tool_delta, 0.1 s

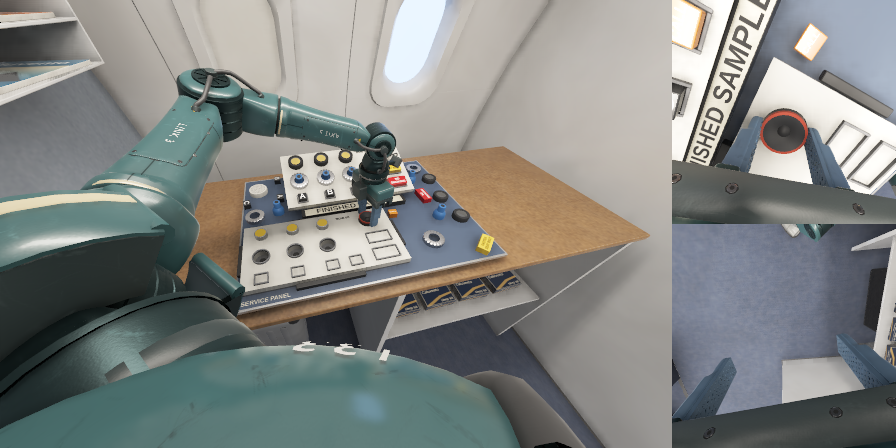R 482 271 -164, 1 100 1, -37 0 93, 110. L 87 416 449, 0 100 0, 47 -1 -88, 46. Base. Head 36 45. Camera 473, 0 71 71, 100 0 0

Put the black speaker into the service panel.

R500500500 L500500500500500500511 B500500500
